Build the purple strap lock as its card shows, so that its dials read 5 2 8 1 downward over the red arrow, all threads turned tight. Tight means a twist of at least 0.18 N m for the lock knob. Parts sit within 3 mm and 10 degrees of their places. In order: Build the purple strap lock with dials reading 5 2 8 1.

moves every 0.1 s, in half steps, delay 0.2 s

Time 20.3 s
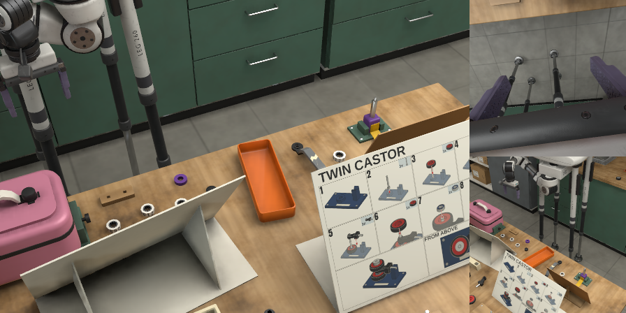C543 R391705512499600500413499450110e319670562

hold
B502503500
B506509500
B512518500
B517527501
B521533501
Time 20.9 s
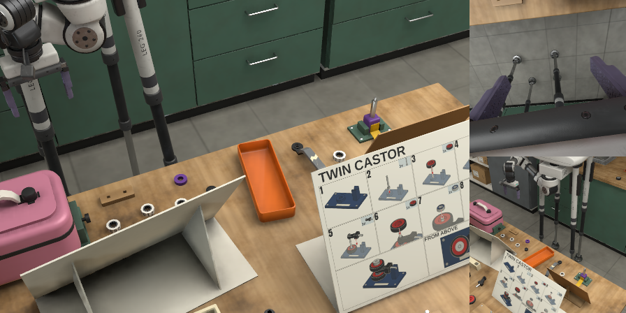C543 R393705512499600500413500450110e321670562

B523536500
B523535500
B521532500
B517527501
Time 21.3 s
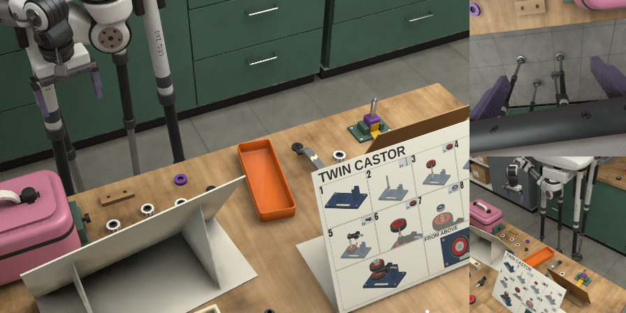C543 R411705512499600500413499450110e336670561

B513520501
B507511500
hold
hold
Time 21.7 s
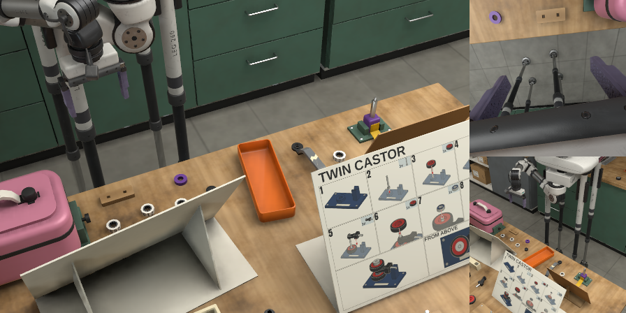C543 R425705511499600500413499450110e352670560

hold
hold
hold
hold
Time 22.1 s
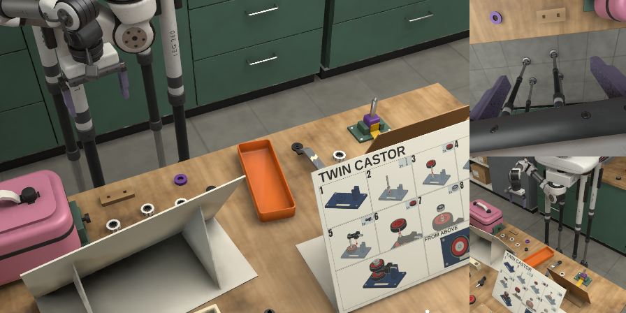C543 R424705511499600500413499450110e352670560

R502520480500514500460
R502542456500534500460
R506566432500566500460
R507584415500592500500e517508449
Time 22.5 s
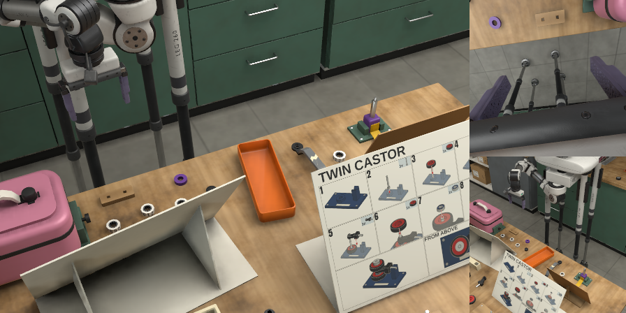C543 R424708508499600501410499457110e352670560

R506592408499604498460e517518443
R505594407499608498464
R504598412497608500500
R506602421498606501500e526514444
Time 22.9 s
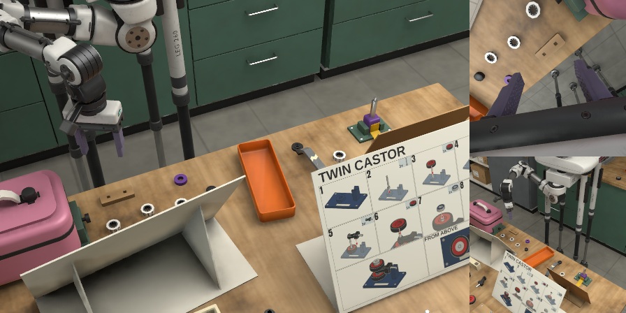C543 R425728488500600501405499532070e357671547

R505600438498598501500e522518452
R502592456497584500500e516520466
R502568477497552500500
R501540492497524500500
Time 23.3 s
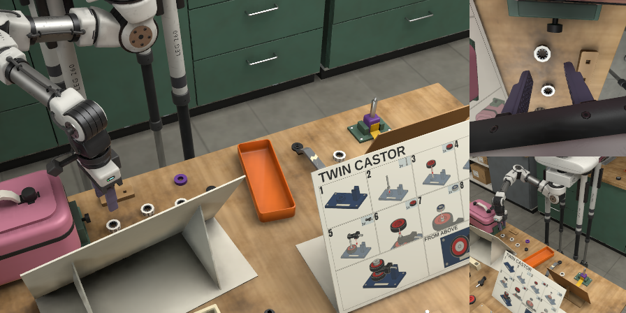C543 R426747475500600501444499583044e361674538

R502518496
R500506500
R500500500500500500500
hold
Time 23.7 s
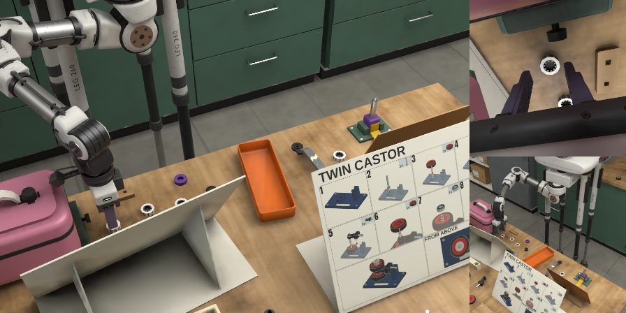C543 R426755473500600500459500591044e362677535

R501502502
R501514504500498500500
R502524506
R504520505500498500500
hold
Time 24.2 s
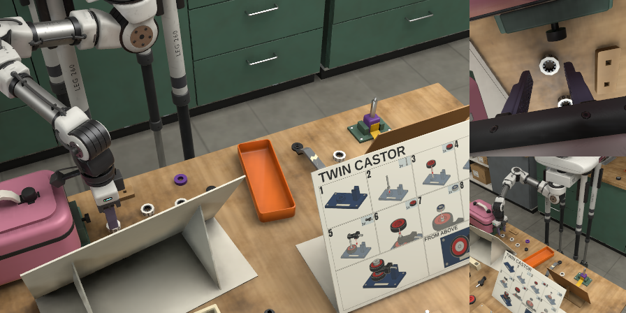C543 R426756474500600500459500591044e362678535

R500500500
hold
hold
hold
R500510500
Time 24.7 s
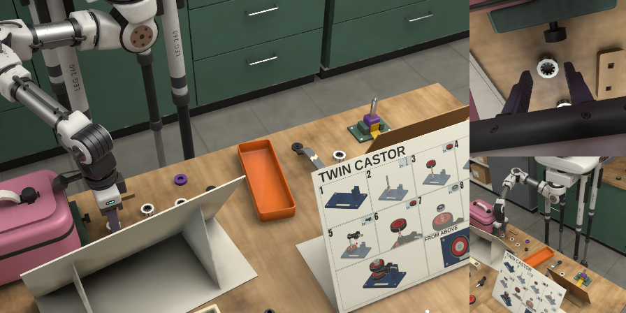C543 R426759474500600500458500591044e362679534

R500520500500498500500
R500522500
R500518500500500500460
R500510500500500500460
R500504500500500500460
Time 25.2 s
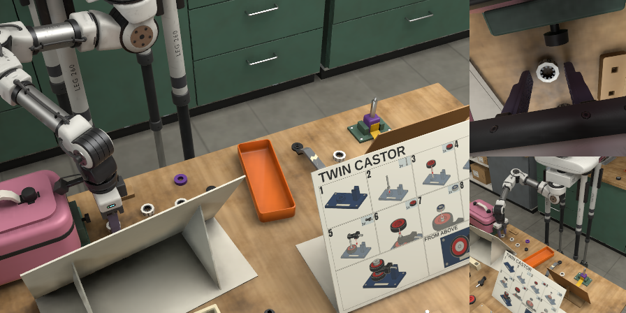C543 R426762474500600500457500591044e362682533

R500500500
R500500500500500500469
hold
hold
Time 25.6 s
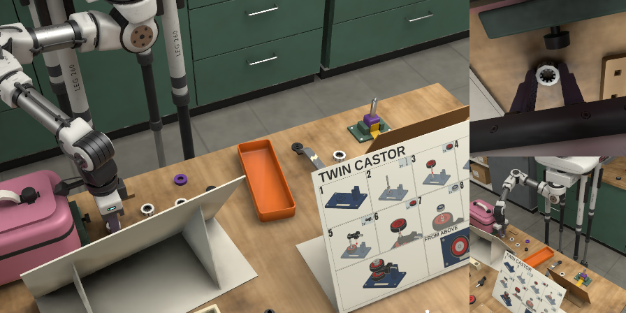C543 R426763474500600500458500591030e362682533

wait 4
R501482502
R503462503500498500500e502478506
R515436508500488500500e506462508
R537420519500476500500e513458502
R574430534500466500500e525464486
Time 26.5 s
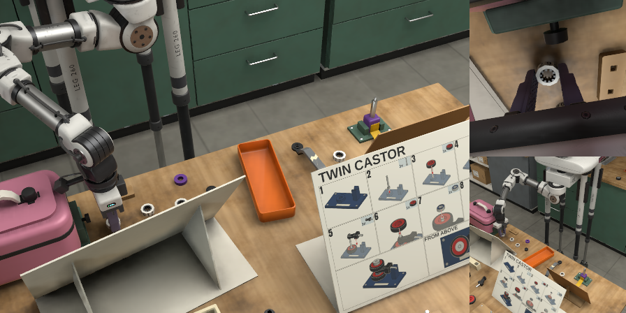C543 R427758475500600500456500590029e362678534

R605454550502460499500e533498462
R623472558502458499500e542520444
R627480560500460500500
R627484560500460500500
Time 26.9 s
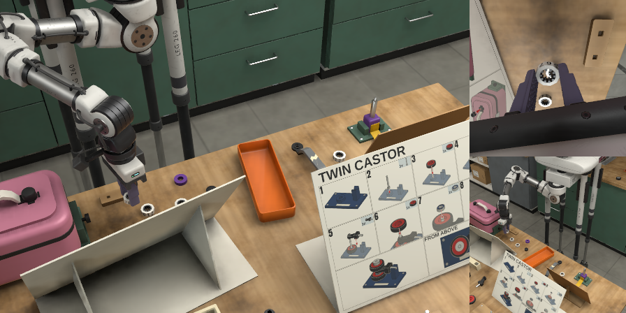C543 R441745482500600500437500578029e366674531

R627484560500458500500e583492434
R628486562502458499500e593490437
R627486563502458499500e603490442
R626484561502460499500e612494447
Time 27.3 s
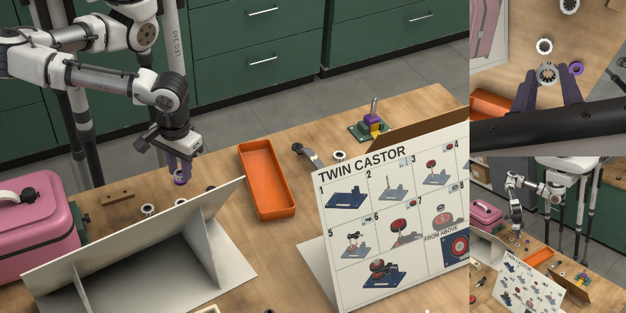C543 R472741496499600500414500552029e387674513

R626484561499460498500e619496454
R628484562499460498500e628496462
R627484563502458499500e631498472
R626484561502458499500e633500484
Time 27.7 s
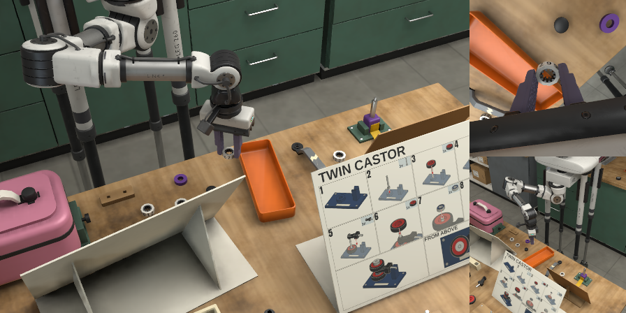C543 R496738508500600500404500527029e406673505

R624486560499460498500e634504494
R626486561499460498500e634506504
R626486561500458500500e634508515
R626486561500458500500e634508528
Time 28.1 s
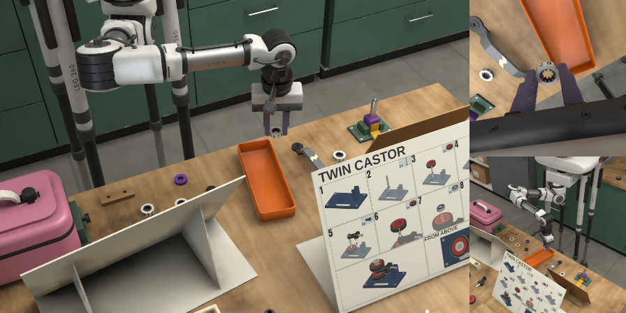C543 R526734522500600500400500493029e442673501

R624486560502460499500e630510539
R627486560500460497500e625512549
R626488559499460498500e626514561
R620490558499460498500e616516569
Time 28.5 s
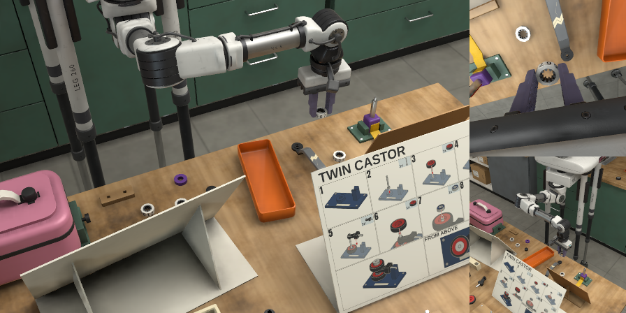C543 R550731534499600501406499466029e464674506

R609494552499464498500e602516574
R577506535499474498500e571516555
R542514519499486498500e536514530
R517510504e513508510
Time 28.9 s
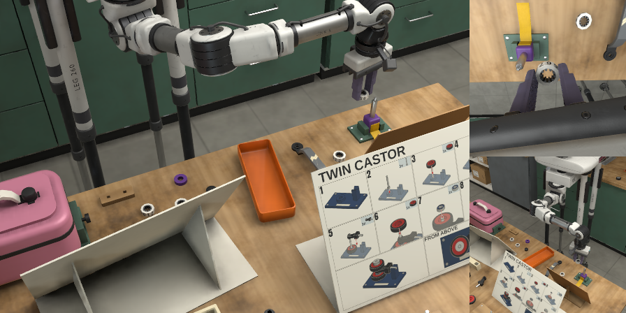C543 R576729547499600500420500440029e490678521

Re501500502
R500500497502500499500
hold
hold
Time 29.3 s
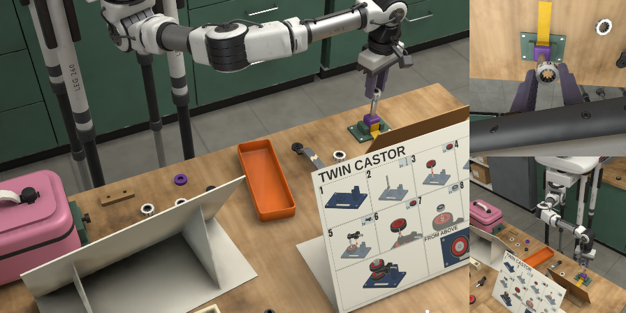C543 R582730549500600500424500435029e495679525

R505502506
R509506513
R509522513
R506536508
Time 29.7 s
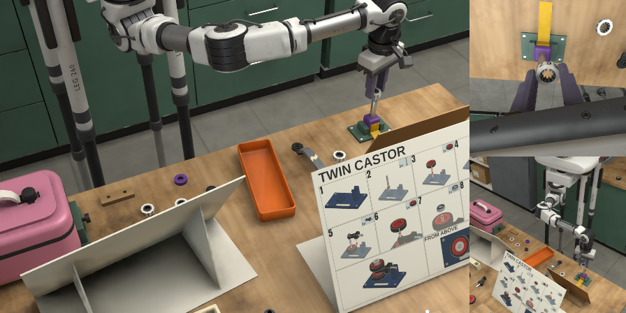C543 R582730550500600500424501435029e495680525

R503544503
R501544502
R500546500
R502548499e503516497
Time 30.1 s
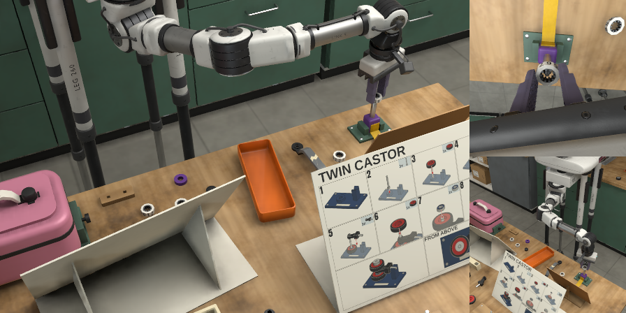C543 R584737551500600500424500435029e497683526

R500544497
R500538497
R502530499
R502518499
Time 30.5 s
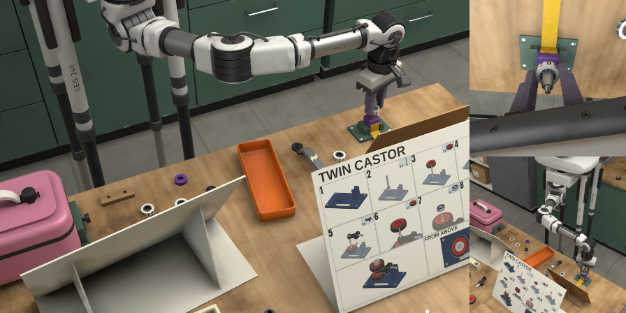C543 R584748552500600500424500435029e497688525

hold
hold
R500506497498500501515
hold
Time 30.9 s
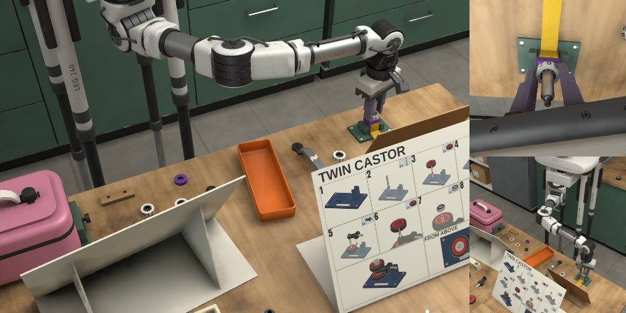C543 R584750552500600500424500435029e497689525

hold
hold
hold
hold
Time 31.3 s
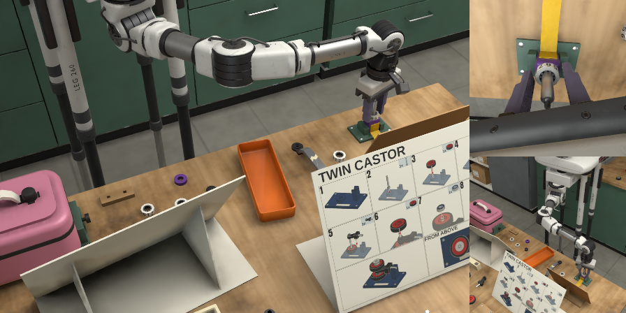C543 R584751551500600500424500435044e497690525

hold
hold
R500470500500498500500
R499436498500496500500
R486410486502494499500e481452493
